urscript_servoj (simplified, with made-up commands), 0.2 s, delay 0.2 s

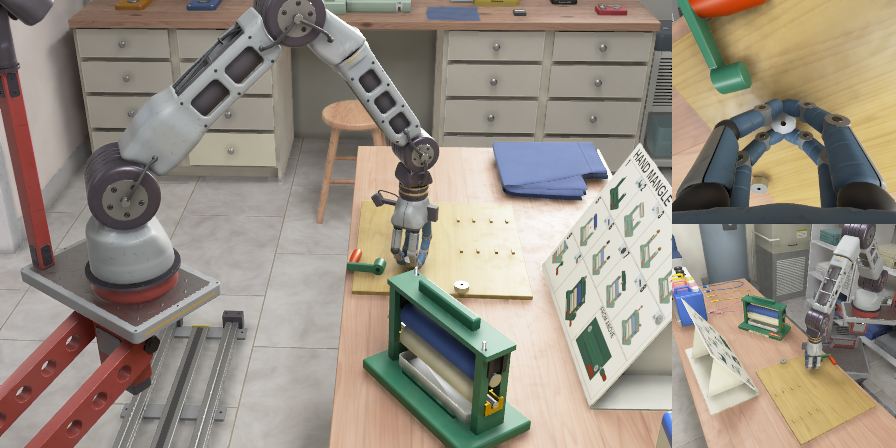R joints 34 43 103 0 34 -45, 747 -312 27, 0 0 -100, 98 20 0, 0, tips 19 -7 144, 18 6 145, -18 6 144, -18 -7 145. Torso joints 404. Base. Camera -551 -1165 947, 68 55 -47, 63 -78 -1
servoj([0.5909, 0.7465, 1.8060, -0.0057, 0.5926, -0.7898])
rq_move(255)
set_thumb([0.019, -0.007, 0.144])
set_index([0.018, 0.006, 0.145])
set_middle([-0.018, 0.006, 0.144])
set_ring([-0.018, -0.007, 0.145])
set_torso([0.404])
set_base([0.000, 0.000, 0.0000])

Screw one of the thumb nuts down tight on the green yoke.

servoj([0.5942, 0.7181, 1.8099, -0.0055, 0.6171, -0.8021])
set_thumb([0.018, -0.002, 0.144])
set_index([0.018, -0.002, 0.142])
set_middle([-0.018, -0.001, 0.142])
set_ring([-0.018, 0.002, 0.142])
